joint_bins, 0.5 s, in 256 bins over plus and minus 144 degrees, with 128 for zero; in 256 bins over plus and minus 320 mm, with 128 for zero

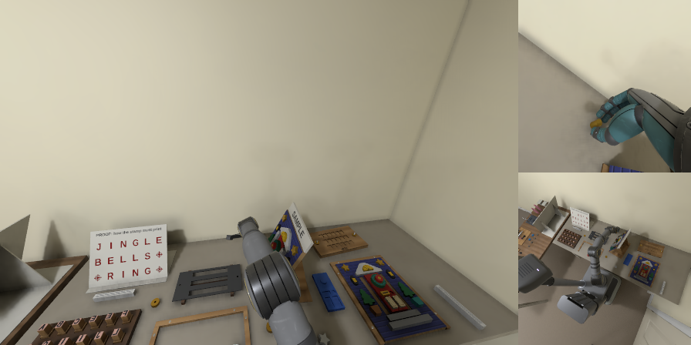R joints -29 42 -25 79 -1 28 31, 637 84 25, 0 0 -100, 97 -26 0, 17, tips 13 24 104, 20 54 105, 6 54 105. Torso joints 414. Base. Camera 31 144 643, 91 -15 -39, -17 -99 0

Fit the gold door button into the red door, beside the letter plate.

128 128 128 128 128 128 128 19 128 129 128 128 127 128 128 127 128 128 128 128 128
